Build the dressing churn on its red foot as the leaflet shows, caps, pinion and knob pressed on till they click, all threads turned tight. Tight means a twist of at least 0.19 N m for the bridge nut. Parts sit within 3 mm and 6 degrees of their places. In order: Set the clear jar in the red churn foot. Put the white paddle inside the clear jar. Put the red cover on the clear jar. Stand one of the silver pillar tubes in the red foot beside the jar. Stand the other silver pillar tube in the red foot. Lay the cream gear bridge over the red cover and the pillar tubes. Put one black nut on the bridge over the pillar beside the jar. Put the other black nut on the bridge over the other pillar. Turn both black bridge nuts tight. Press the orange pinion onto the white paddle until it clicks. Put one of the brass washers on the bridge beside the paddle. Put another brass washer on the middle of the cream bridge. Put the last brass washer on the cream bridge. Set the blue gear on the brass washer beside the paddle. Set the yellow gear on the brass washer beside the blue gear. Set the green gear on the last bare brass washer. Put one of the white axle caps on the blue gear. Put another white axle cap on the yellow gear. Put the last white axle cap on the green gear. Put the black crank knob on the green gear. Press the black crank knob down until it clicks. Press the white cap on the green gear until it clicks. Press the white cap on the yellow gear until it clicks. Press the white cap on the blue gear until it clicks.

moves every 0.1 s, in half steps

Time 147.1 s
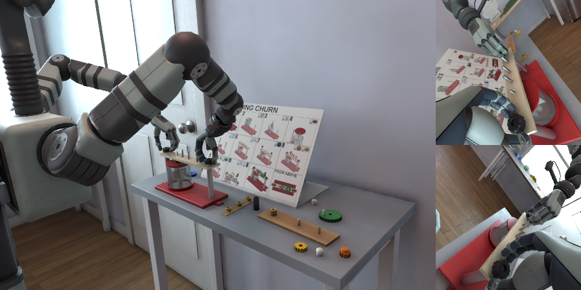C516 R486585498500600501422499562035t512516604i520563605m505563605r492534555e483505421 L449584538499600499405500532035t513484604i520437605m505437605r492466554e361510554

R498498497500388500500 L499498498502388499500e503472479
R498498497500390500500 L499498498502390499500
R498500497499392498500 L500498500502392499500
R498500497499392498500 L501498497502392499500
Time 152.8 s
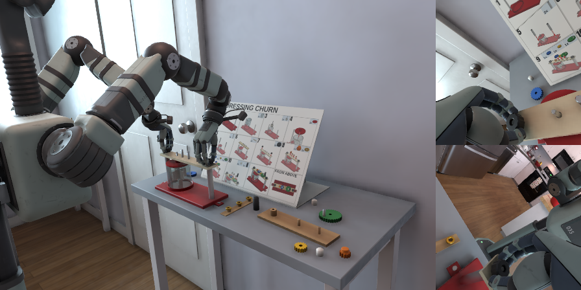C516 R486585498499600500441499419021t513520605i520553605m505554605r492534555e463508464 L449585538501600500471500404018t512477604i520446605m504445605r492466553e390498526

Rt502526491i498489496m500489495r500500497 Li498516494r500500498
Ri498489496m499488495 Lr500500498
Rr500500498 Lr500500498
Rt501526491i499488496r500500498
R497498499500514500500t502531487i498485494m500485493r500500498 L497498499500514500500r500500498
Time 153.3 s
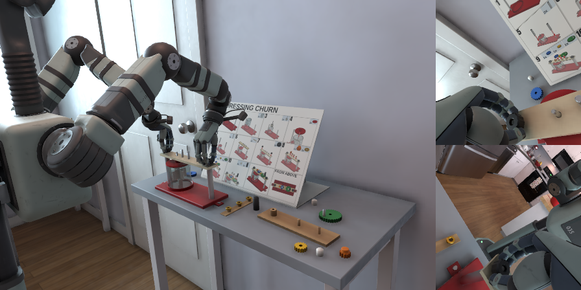C516 R486585498499600500441499419019t514521605i520553605m505553605r492534551e463508464 L449585538501600500471500404018t512476604i521446605m504446605r492466551e390498526

R497498499500542500500t502534485i498484494m500484492r500500498 L496498501500542500500
R496498498502570499500t502531487i497486495m499485493r500500498 L498498501500572500500
R496500498502594499500t502524491i498489496m498487494r500501498 L498498501498594501500r500499498
R497500499500606500500r500501498 L497498499498608501500
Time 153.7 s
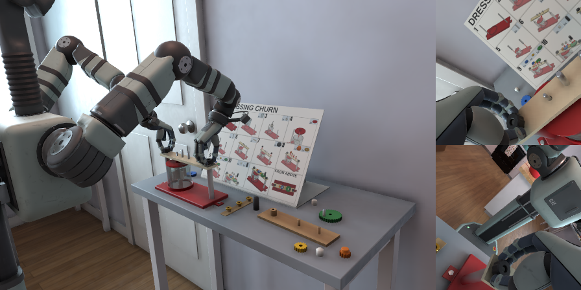C516 R486585498499600501410500456019t511521604i519552605m505554605r492534549e473508453 L449585538500600499430500428018t513476604i521446605m504446605r492466549e378497536

R496498501501608502500t504525491 L497500499499610498500
R497498499501608502500t504526490r500501499 L499500498499610498500
R499498498500608500500 L500498500498610501500t502469486r500499499
R499498498500610500500t504527490 L500498500498612501500e477550542
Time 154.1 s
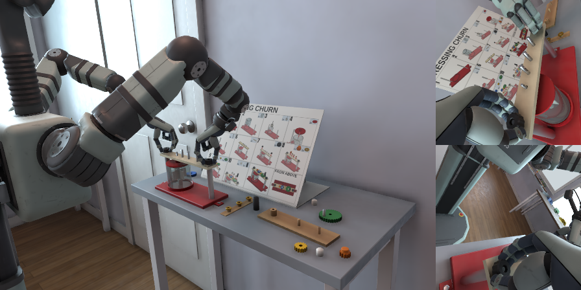C516 R486585498499600501403499525019t512522604i520552605m504554605r492535547e482507432 L449585538500600499400500491018t513476604i521446605m504446605r492465548e361506552

R499498498502612499500t504528489i498488495m500486493 L500498500499614498500
R499498498502612499500t505531487i498486494m500484492e502496412 L499498498499614498500
R499500498503612501500t505533486i498485494m500483492 L501498497499614498500
R498500497501612502500m500482492 L501498497500612500500
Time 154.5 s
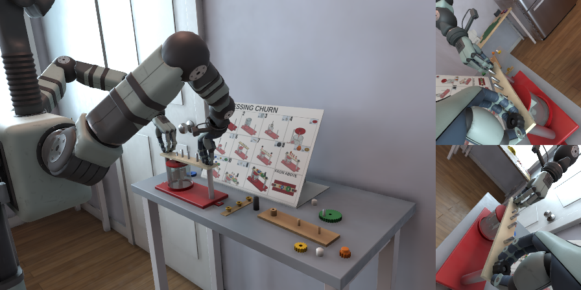C516 R485585499500600501464499593018t512522604i521552605m505554605r492536547e483505413 L449585538500600499435500576018t513476604i521446605m504446605r492464547e367512554

R498498497500610500500 L501498497500612500500
R498500497500610500500t506532486m499481491 L501498497500612500500
R498500497500610500500e466460561 L499498498500610500500
R498500497500604500500t505521493i497490497m498486494e474476580 L501498497500602500500t501479492i498511496m500510496
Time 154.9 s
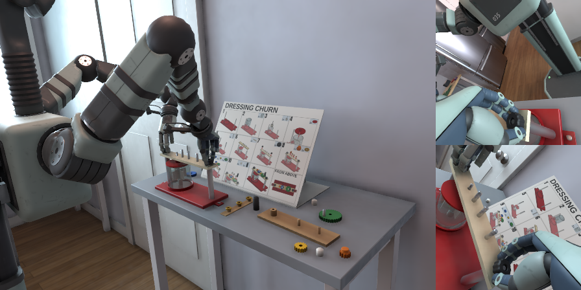C516 R486585499501600501544499590018t511524604i522552605m506556606r492536547e476498417 L449585538500600499512501599018t513476604i521446605m504445605r492464547e388512544

R498500497499590498500t500505499i499497499m500496499 L499498496501588502500t500495499i499503499m500503499
R498498497499560498500t499499500i500500499m501500500 L498498497501560502500t500501500i499500500m500500499
R496498498497502499500i500499499m501501500 L498498497501502502500i499500500m500499500
R497498495498448501500t499499500i500499500e543530442 L499498496503448501500t499501500i500499500
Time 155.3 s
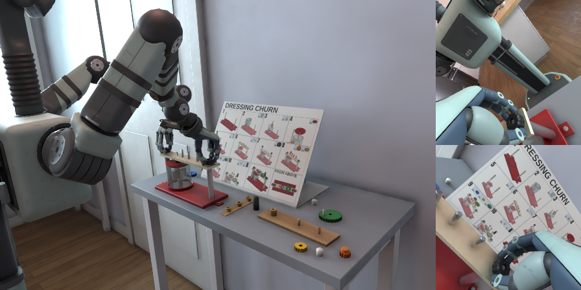C516 R486585499502600501577498564021t511522605i522555605m507557607r492536547e470494428 L449585538499600500552501585021t514478604i521444605m504444605r492464547e397513536

R497498495498416501500i499500500m500500499 L499496496502416499500m500499500
R498500497497402499500t499496499i499502499m500502499 L499494498500402500500t500503500i501497500m500497500
R497498499499392498500t500494500i499506500m500506499r500499503 L496496501500396500500t501506500i500494500m500493500r500501503
R496498501500388500500t501495500i499507500m499506499r500498505 L496496501502392499500t501506500m501495500r500502505
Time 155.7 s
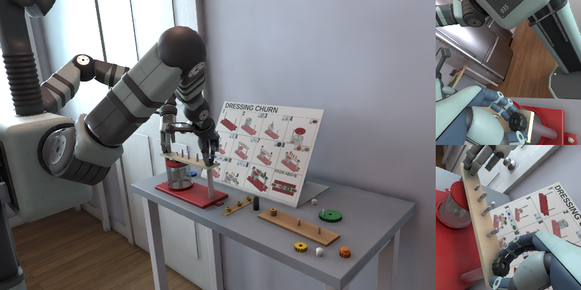C516 R486585498501600500515500599028t511519604i522558605m507561606r492536548e482505410 L449585538499600500481500598028t512481604i521440605m504441605r492464547e380511549

R497498499500388500500i498506500m499503499r500498505 L496496501502390499500t500503500i499497500r500502507e406508546
R499498498499388498500i498502500r500499505 L498498501500388500500m501499500
R500500500499386498500t501500500m499499500 L498500501500388500500r500500504
R498500501500388500500t501500500i500499500 L498500501502388499500
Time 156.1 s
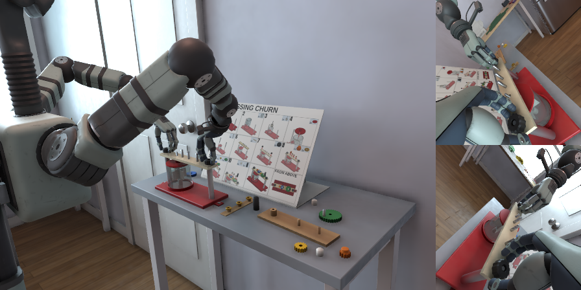C516 R486585498501600501436500577035t512516604i520563605m506564605r492534554e485509416 L449584538499600499414500552034t513485604i520437605m505438605r492466554e362511555

R499500498500388500500r500500501 L498498501502388499500
R498498497500388500500m500499500r500500501 L499498498502388499500e519466471
R498498497497390499500 L501498497502390499500
R496500498497392499500 L501498497502392499500
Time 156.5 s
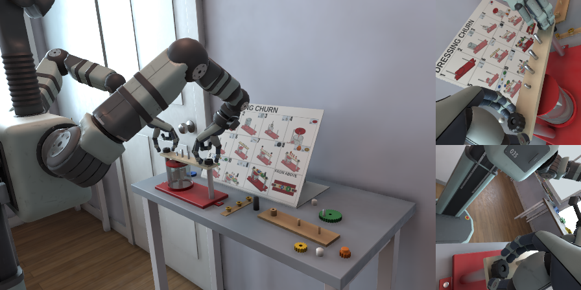C516 R486585498500600501401499515034t512516604i520563605m505563605r492534555e480508439 L448584538500600499402500481034t513485604i520437605m505437605r492466555e365504549

R496500498500392500500 L499498498502390499500
R498500497500392500500t500501500i500499500m500499500 L499500498502390499500t500499500i500502500m500501500
R499500498499404498500t500504500i500496500m500495500 L499502498502402499500t500495500i500505500m500504500e595494422
R497502499497422499500t500505500i500495500e454512562 L498502497501420497500i500505500m500505500
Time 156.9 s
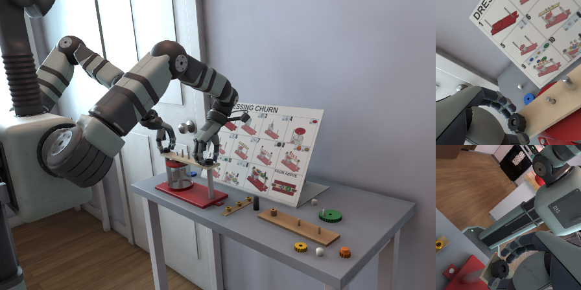C516 R486585498499600500426500433032t512517604i520562605m505561605r492534555e467508460 L449585538501600500451500413032t513483604i520439605m505439605r492466555e385497531

R497502499498454501500i500495500m500495500 L497502499501452497500t500495500i500505500m500505500e545504456
R497500499500484500500t500499500i500495500m500495500 L499500498502482499500t500496500i500505500m500505500
R496498498i500495500m500495500 L499498498500496500500t500501500i500505500m500505500
Ri500495500m500495500 Lm500505500
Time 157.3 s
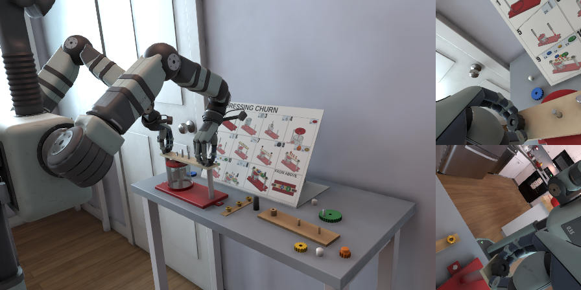C516 R486585498499600500442499419024t512518604i520555605m505555605r492534555e463508464 L449585538501600500471501404023t512480605i520444606m505444605r492466555e390497525

R499498498500504500500i500495500m500495500 L497500499500504500500t501493499i499504499m500502499
R499500498500528500500t500501500i499500500m500499500 L498500497500528500500t502480494i498510496m500508496r500500498
R499500498502558499500t501513497i499495498m500494497r500500499 L498500497498558501500t503469488i498515494m499513493
R497500499503584501500t502525493i498489496m499489494r500500498 L499500498498584501500t503469487i497518493m499514493r500500497
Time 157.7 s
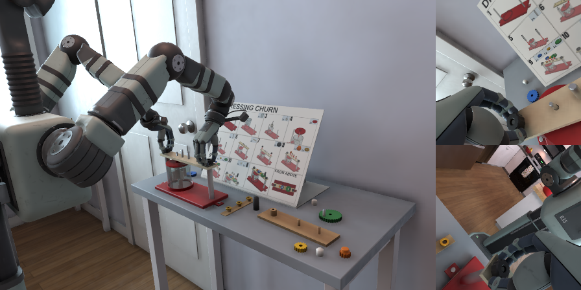C516 R486585498499600500426499433022t512519604i520553605m505554606r492534555e468509460 L449585538501600500452500412019t513477604i520445605m505446605r492466554e385496529

R497498499501602502500t504533487i498484494m499483491r500500497 L499498498498602501500t503470487m500515493
R497498499500608500500t504531488 L497498499500608500500r500500498e404538597
R497498499500608500500t504532487i497485494m499482492r500500498 L497498499500610500500i498518493r500500498
R498498497503608501500t505531487r500500498 L499498498500610500500t502470487r500500498
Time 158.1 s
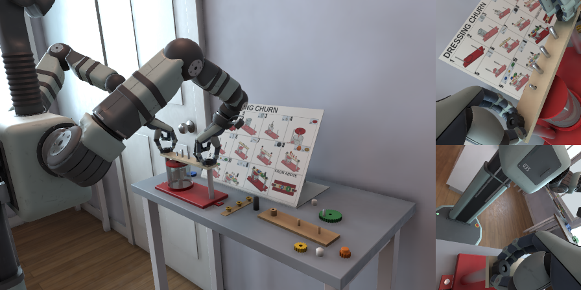C516 R486585499500600500400500505018t512522604i521551605m504553605r492534552e480507440 L449585538500600499404500471018t514477604i519445605m505446604r492466551e365503548

R498498497503610501500r500500498 L499498498500612500500
R499498498500612500500e516498401 L499498498499614498500t501470487r500500498
R499498498500610500500t504531487i498483494r500500498 L499498498499614498500
R498498497500610500500 L499498498500614500500
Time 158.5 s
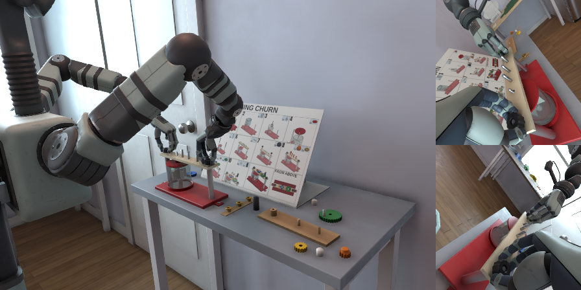C516 R486585499500600501436500577017t513522604i520552605m499550605r492534550e483506419 L449585539500600499414501551018t514477604i520446605m506446605r492466549e362510555

R498498497503612501500 L501498497500612500500r500499498
R498500497502612499500t503530487i496483492r500501498 L499498498500612500500
R497500495500612500500 L499498498500612500500
R497500495500610500500e463458546 L499498498500610500500
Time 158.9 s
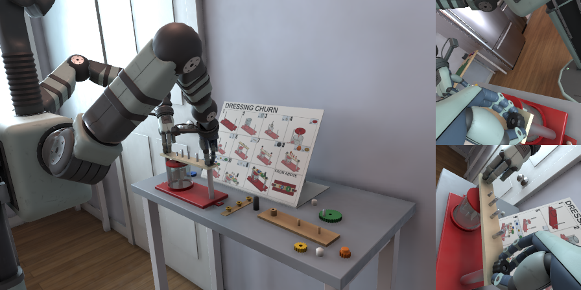C516 R486585499501600501515499599017t512523604i518554605m499551605r492534548e478500413 L449585538499600499481501598018t513477604i520446605m506446605r492465547e381511549

R498500497500606500500t502526490i499482493m505484491r500501499e472472569 L499498498500606500500t501473489i497516494m499514494r500499500
R498500497500596500500t500512497i500491498m504492497e471478586 L499498498503596501500t500487497i499507498m499506498
R498498497500582500500t499499500i500499500m499500500r500500501 L499498498503580501500t500501500i500501500m500501500r500501500
R495498496497532499500i499500500m499500500r500499501 L499498498503530501500i500499500m501500500r500501500
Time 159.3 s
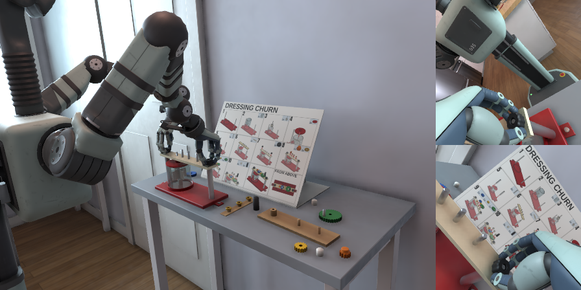C516 R486585499501600502576498565019t513522604i519555606m501552606r492535547e471494428 L449585538499600500550501587020t514477604i521444606m505445605r492465547e398513536

R495498496497472499500t499499500i499500500m498500500 L499498498503472501500t500501500m501500500
R497498495497428499500i499500499m500500499 L498496497502428499500m500500499
R498498497497406499500t500498500i500500499m500502499r500500501e560556410 L498494497500406500500t500502500i500499500m500499499
R496498501497396499500t500495500i500502499m501507499r500500502 L497494499500396500500t500505499i500495499m500495499r500500501
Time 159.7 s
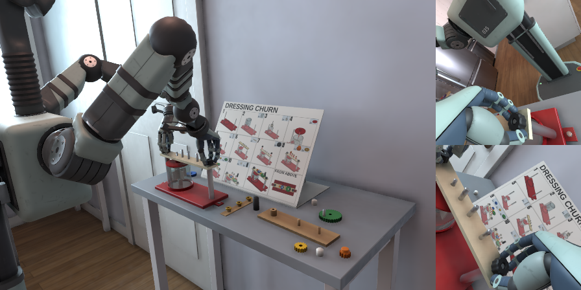C516 R486585498501600500544499590022t512521604i519559606m499554605r492534548e478500415 L449585538500600500511500599024t513480604i521443605m506444605r492465547e388512544

R496498501499390498500t500494500i501505499m503511499r500499504 L497496499501392502500t500507500i499494500m500494500r500501504
R497496499500388500500m504508500r500499505 L496498501500390500500t500504500r500501505e405506551
R499498498500388500500i501503500m504504500r500500505 L496498501502388499500r500501505
R500500500499386498500t501500500i501500500m503500500 L498498501502388499500r500500504
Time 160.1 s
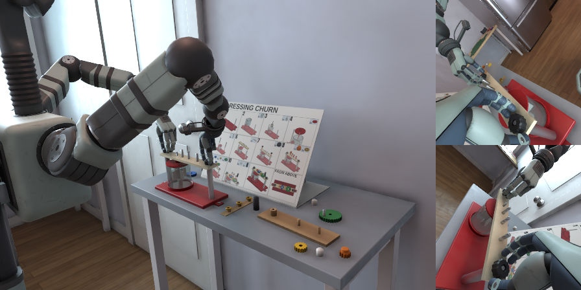C516 R486584498500600501473499596035t512516604i519563605m502563605r492533553e485509411 L449584538499600499443500582034t513485604i520437605m506438605r492466551e367511554

R497500499499388498500m503500500 L500498500502390499500t500499500r500500503e448494508
R497500499500388500500 L500500500500388500500
R498500497500388500500 L497498499502386499500
R498498497498390501500 L499498498502388499500
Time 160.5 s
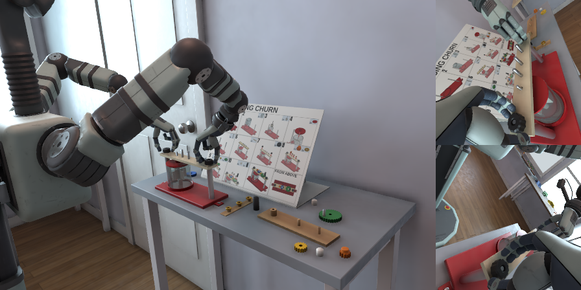C516 R486585499500600501406499535034t513516604i520563605m505563605r492534555e483508430 L449584538500600499400500502034t513484604i520437605m506438605r492466555e361507553

R498498497497392499500 L499498498502392499500
R498500497499392498500 L499500498502392499500e587458425
R498500497500390500500 L499500498502390499500
R497500499498398501500t500502500i500498500m500498500 L501500497501394497500t499498500i500504500m500502500
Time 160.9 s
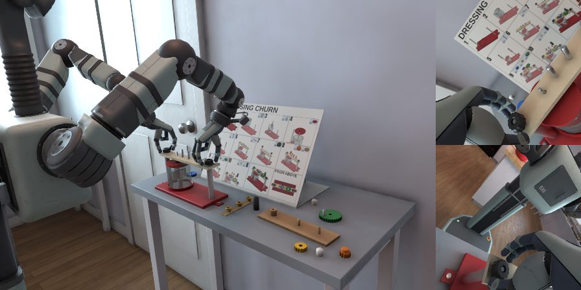C516 R486585498499600501411500455034t513516604i520563605m505563605r492534555e472508453 L448585538500600500429500429034t513484604i520437605m506438605r492466555e377498537

R497502499497412499500t500504500i500496500m500496500 L501502497501408497500t499496500i500505500m500504500
R497504499500436500500i500496500e464510548 L499504498502434499500i500505500
R497500499500470500500t500503500i500496500m500496500 L497502499500468500500t500496501i500506500m500504501
Rt500498500i500496500m500496500 Lt500497501i500506500m500504501
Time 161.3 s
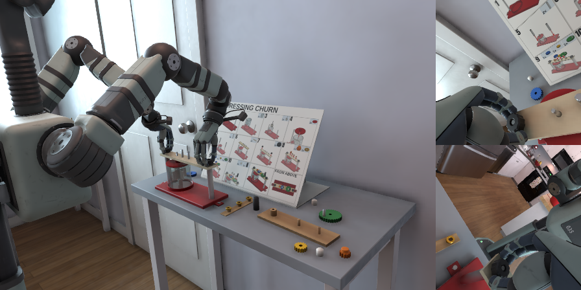C516 R486585499499600499441499419027t513519604i520559605m505559605r492534555e464509464 L449585538501600500471501404025t512480604i520443606m506442605r492466555e391498526

Ri500496500m500496500 Lt500496500i500506500m500505500
Ri500496500m500496500 Lt500500499i500501500m500506500
Ri500496500m500496500 Lt501492498i500505498m499504498
R498498497502508499500i500495500m500496500 L498498497500508500500t502479494i499511496m499509496r500499499
